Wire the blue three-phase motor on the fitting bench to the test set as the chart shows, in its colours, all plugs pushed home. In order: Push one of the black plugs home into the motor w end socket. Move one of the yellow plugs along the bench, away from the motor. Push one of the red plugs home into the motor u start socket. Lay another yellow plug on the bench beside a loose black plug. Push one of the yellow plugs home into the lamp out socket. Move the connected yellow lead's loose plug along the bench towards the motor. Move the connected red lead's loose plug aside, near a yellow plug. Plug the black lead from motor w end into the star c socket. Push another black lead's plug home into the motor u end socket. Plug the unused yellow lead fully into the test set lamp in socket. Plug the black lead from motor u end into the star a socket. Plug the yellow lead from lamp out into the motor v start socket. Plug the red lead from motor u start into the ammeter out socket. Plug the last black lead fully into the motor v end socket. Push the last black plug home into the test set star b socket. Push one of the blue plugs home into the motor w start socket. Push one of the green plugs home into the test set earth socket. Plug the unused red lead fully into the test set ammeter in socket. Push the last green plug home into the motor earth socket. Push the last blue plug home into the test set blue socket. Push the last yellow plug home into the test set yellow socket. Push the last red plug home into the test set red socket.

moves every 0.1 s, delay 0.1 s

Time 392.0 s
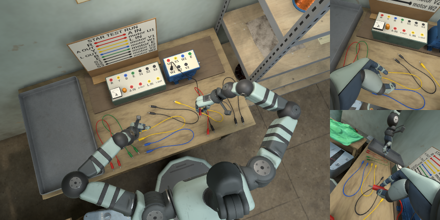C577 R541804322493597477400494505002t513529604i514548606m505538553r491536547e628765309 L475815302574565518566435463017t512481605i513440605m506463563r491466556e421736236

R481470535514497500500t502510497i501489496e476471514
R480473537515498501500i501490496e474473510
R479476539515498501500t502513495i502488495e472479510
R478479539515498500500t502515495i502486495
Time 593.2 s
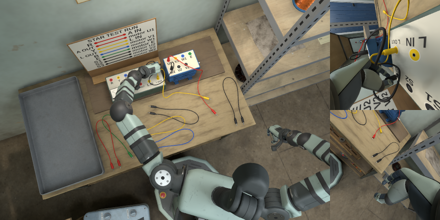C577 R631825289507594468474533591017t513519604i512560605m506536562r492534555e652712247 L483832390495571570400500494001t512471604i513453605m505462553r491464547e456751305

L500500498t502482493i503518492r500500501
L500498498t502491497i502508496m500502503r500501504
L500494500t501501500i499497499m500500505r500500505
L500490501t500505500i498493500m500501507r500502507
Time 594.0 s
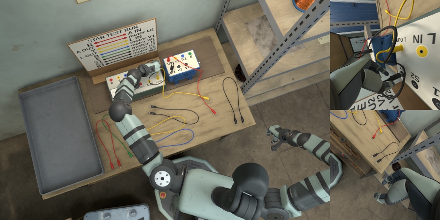C577 R631825289507594468474533591017t513519604i512560605m506536562r492534555e652712246 L483828390495571570400500494010t513477604i513445605m505463560r491466555e455748304

L500499500t500498500i500501500m500500503
Lt500495500i500505500
hold
Lt500496500i501505500
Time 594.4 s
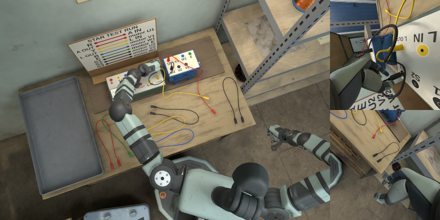C577 R631825289507594468474533591017t513519604i512560605m506536562r492534555e652712247 L483828391495571570400500494006t513474604i513447605m505464563r491466556e455748304

Lt500496500i501505500
Li501505500
Lt500496500i500505500
Lt500496500i500505500
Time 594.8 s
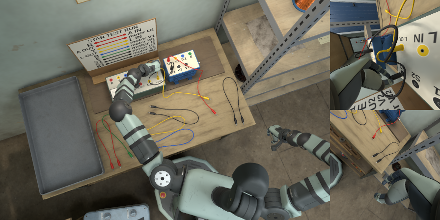C577 R631825289507594468474533591017t513519604i512560605m506536562r492534555e652712246 L483828391495571570400500494000t513470604i514453606m505464563r491466556e455748304

Lt500498499i500503499
Lt501494498i502507497m500500498r500500498
Li501507497m500500497
Lt500490498i501508497r500500497
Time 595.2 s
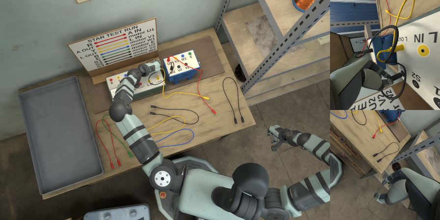C577 R631825289507594468474533591017t513519604i512560605m506536562r492534555e652712247 L483828391495571570400500494000t513470604i514457605m505463562r491466555e455748304

Lt500490498i501506498m500500497
Li501504498m500500497r500500498
Lt501490497i501505498r500500498
Lt501490497i501507497m500500498r500500498
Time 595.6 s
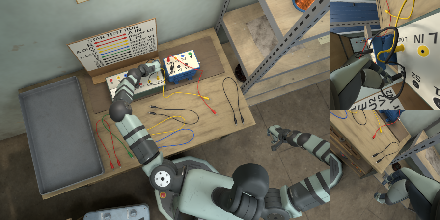C577 R631825289507594468474533591017t513519604i512560605m506536562r492534555e652712247 L483828390495571570400500494000t512467605i515460605m505463558r491466552e455748304

Lr500499498
hold
Lt501495499i500503499m500500501r500500501
Lt501503499i499494500m500500504r500501504
Lt501508500i499488501m500500505r500500505
Lt501508500m500500504r500500504
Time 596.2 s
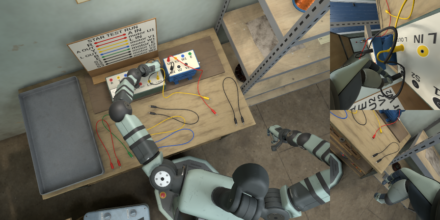C577 R631825289507594468474533591017t513519604i512560605m506536562r492534555e652712247 L483828390495571570400500494000t512467605i514458605m505464558r491466551e455748304

Li499489500
Li499496500m500500501
hold
hold
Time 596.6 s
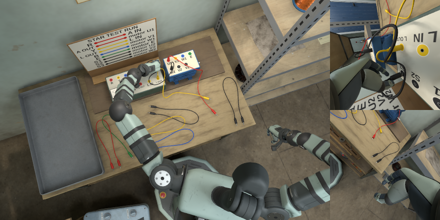C577 R631825289507594468474533591017t513519604i512560605m506536562r492534555e652712247 L483828391495571570400500494008t513475605i513446605m505463562r491466555e455748305

L500499500
L500499502t500497500i500503500
Lt500494500i501506500
L501499500t500494500i501506500
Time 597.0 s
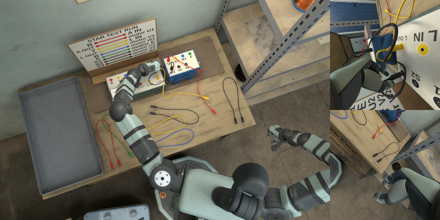C577 R631825289507594468474533591017t513519604i512560605m506536562r492534555e652712246 L483828391495571570400500494007t513475605i513446606m505464562r491466555e456749305

Lt500494500i501506500
Lt500494500i501506500
Lt500499499i501506499
Lt500495498
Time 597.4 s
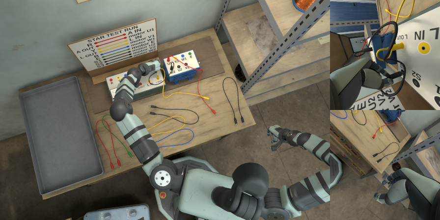C577 R631825289507594468474533591017t513519604i512560605m506536562r492534555e652712247 L483828392495571570400500494000t513469605i514452606m505464562r491466555e456749305

Lt501487496i502513496m500500498r500500498
Lt502481494i503516493m500500497
Li503517493r500500498
Lt501487496i502512495m500500497r500500498
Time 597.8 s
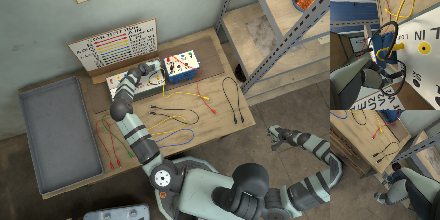C577 R631825289507594468474533591017t513519604i512560605m506536562r492534555e652712247 L484828392495571570400500494000t513467605i513454606m505463561r491466554e456749305

Lt501491497i501508497r500500498
Lm500500497r500500498
Lr500500498
Lm500500498r500500498
hold
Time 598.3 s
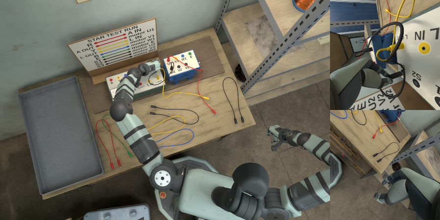C577 R631825289507594468474533591017t513519604i512560605m506536562r492534555e652712247 L483828392495571570400500494000t512467605i514454606m505463556r491466551e456749305

hold
L499500498t501490497i502510497m500499499r500499499
L498501497m500499498
L498503497r500499498
L498506498t502488496i502512496
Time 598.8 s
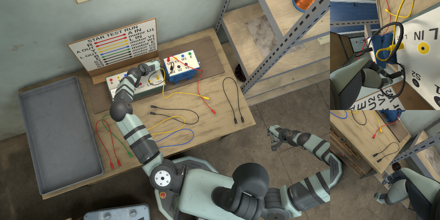C577 R631825289507594468474533591017t513519604i512560605m506536562r492534555e652712247 L483828391496571570400500494000t512467605i514454606m505463555r491465549e456749305

L498509499t502486495i502514495m500500499r500499498
L498511499499500500500t502485495i502515494
L496511498t503483494i503517493
Li503517493
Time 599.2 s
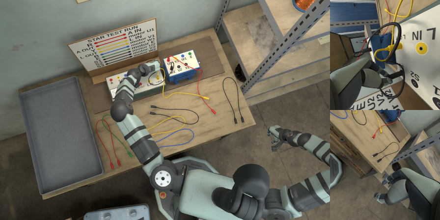C577 R632825289507594468474533591017t513519604i512560605m506536562r492534555e652712247 L483829392496570571400500494000t511467605i513455606m505462553r491464547e456751305

L495511497
L495511497
hold
hold
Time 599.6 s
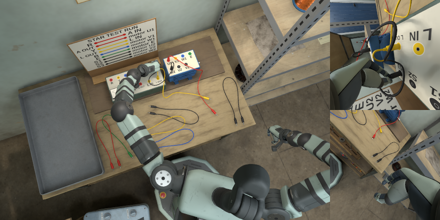C577 R632825289507594468474533591017t513519604i512560605m506536562r492534555e652712247 L483830392496570571400501494000t512466605i515455606m505462553r491464547e456752305

hold
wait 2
L498502498
L500498498
L501497498t502491496i501511496m500500502r500501502
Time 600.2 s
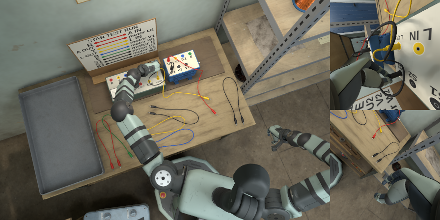C577 R632825289507594468474533591017t513519604i512560605m506536562r492534555e652712247 L483830391496571571400501494000t512466605i515455606m505462553r491464547e456751305

Lt501503499i499499499m500501506r500502505
Lt500511499i498490499m500500507r500501505
Lt500511500i498488499r500501505
L500498498t500510500i498489499m500500504r500501504
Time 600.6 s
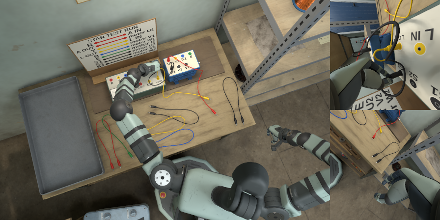C577 R631825289507594468474533591017t513519604i512560605m506536562r492534555e652712246 L483830391496571570400500494000t513469604i514453605m506463558r491465551e456750305

Lt500504500i499495500r500501503
Li500499500
Lt500502500i500498500
L501498495t500504500i500497500
